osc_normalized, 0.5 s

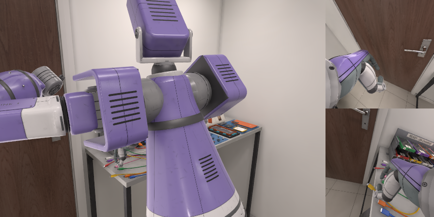R 390 -29 899, 4 24 -97, 97 -24 -2, 9, tips 18 30 106, 18 64 107, 6 43 74, -10 40 66. L 420 262 1132, 24 -25 -94, -71 -71 0, 12, tips 18 -28 106, 18 -66 108, 6 -44 74, -10 -40 66. Base. Camera -469 435 1428, 74 -62 -27, -64 -77 1

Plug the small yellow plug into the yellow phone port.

[-0.003, 0.004, -0.190, -0.005, 0.004, -0.010, 0.81, 0.000, 0.000, 0.000, 0.000, 0.000, 0.000, 0.000, 0.000, 0.000, 0.000, 0.000, 0.000, 0.000, 0.000, 0.000, 0.000, 0.000, 0.000, 0.74, 0.000, 0.000, 0.000, 0.000, 0.000, 0.000, 0.000, 0.000, 0.000, 0.000, 0.000, 0.000, 0.000, 0.000, 0.000]
